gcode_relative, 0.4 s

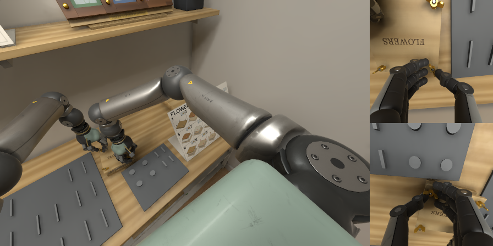R 553 10 66, 0 1 -100, -30 95 1, 16, tips 0 -14 144, 23 12 146, 0 19 147, -23 12 146. L 673 123 79, 0 0 -100, 10 100 0, 13, tips 0 16 144, 23 -14 146, 0 -15 147, -23 -14 146. Base. Head -34 49. Camera 120 -43 698, 54 -37 -75, -56 -83 0

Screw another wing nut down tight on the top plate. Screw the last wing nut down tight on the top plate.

T1 G91 G1 X0.0 Y0.0 Z0.0 A0.0 B0.0 C0.0 S0.7
T2 G91 G1 X0.2 Y0.2 Z-10.1 A-0.2 B-0.2 C-21.7 S13.4
